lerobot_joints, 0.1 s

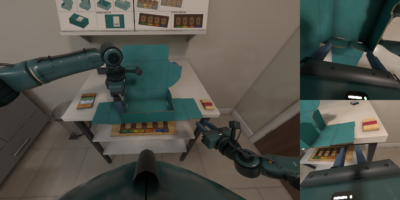R joints 48 79 -101 134 -42 -52 110, 398 -255 -9, 91 19 -36, 21 -98 1, 31. L joints 89 32 -86 97 88 -93 -23, 472 114 82, 2 0 -100, -100 -4 -2, 109. Torso joints 301. Base. Head -1 44. Camera 108 -2 433, 72 -2 -70, -2 -100 0
{"right_j1.pos": 47.8, "right_j2.pos": 78.9, "right_j3.pos": -101.5, "right_j4.pos": 134.5, "right_j5.pos": -41.8, "right_j6.pos": -52.2, "right_j7.pos": 109.6, "right_grip.pos": 28, "left_j1.pos": 88.7, "left_j2.pos": 31.9, "left_j3.pos": -86.1, "left_j4.pos": 96.6, "left_j5.pos": 88.4, "left_j6.pos": -92.9, "left_j7.pos": -23.1, "left_grip.pos": 100, "t1.pos": 301.1, "forward.pos": 0.0, "left.pos": 0.0, "turn_left.pos": 0.0, "pan.pos": -1.4, "tilt.pos": 44.3}

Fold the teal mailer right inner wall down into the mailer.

{"right_j1.pos": 51.4, "right_j2.pos": 72.0, "right_j3.pos": -104.1, "right_j4.pos": 132.0, "right_j5.pos": -38.7, "right_j6.pos": -62.3, "right_j7.pos": 109.8, "right_grip.pos": 28, "left_j1.pos": 87.8, "left_j2.pos": 31.6, "left_j3.pos": -86.7, "left_j4.pos": 95.8, "left_j5.pos": 88.2, "left_j6.pos": -92.2, "left_j7.pos": -23.4, "left_grip.pos": 100, "t1.pos": 298.0, "forward.pos": 0.1, "left.pos": 0.0, "turn_left.pos": 0.0, "pan.pos": -1.4, "tilt.pos": 44.3}
